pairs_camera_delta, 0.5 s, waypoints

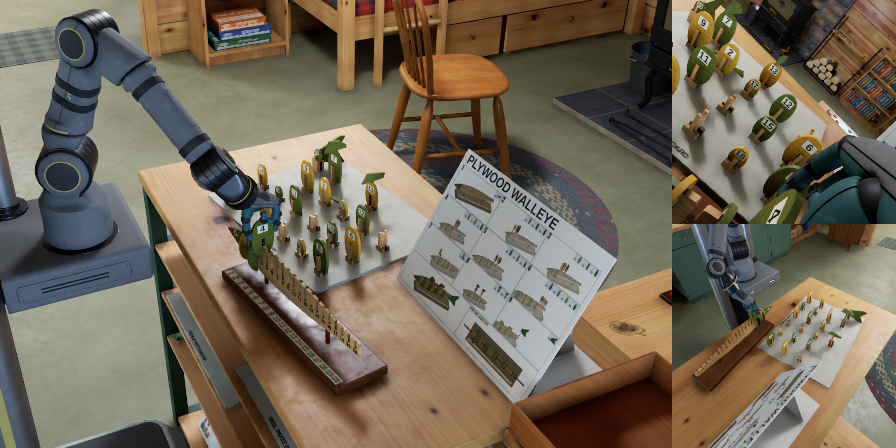R -141 13 1701, -6 79 62, 83 -30 47, 28, tips 13 11 105, 13 66 105, 5 38 53. Base. Camera 1059, 0 -85 -53

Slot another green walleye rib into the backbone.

position x=+0 y=+13 z=+8 grip=-15 thumb thumb_x=+1 thumb_y=+22 thumb_z=-4 index index_x=+2 index_y=-19 index_z=-4 middle middle_x=+0 middle_y=+0 middle_z=+0
